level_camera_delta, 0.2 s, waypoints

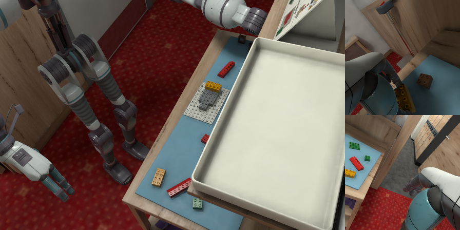R -463 847 412, 1 100 0, 79 -1 -61, 119, tips 21 -14 152, 30 130 154, 6 130 155. L 324 1040 1079, 3 100 0, -70 2 -71, 36, tips 21 -18 153, 21 -96 154, 9 -54 89. Base. Camera 1096, -10 80 59, 99 12 0

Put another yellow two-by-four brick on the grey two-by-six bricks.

R499500500t500500500i500500500 L471480477499518498485t502472495i504528494m500500496 B500500500
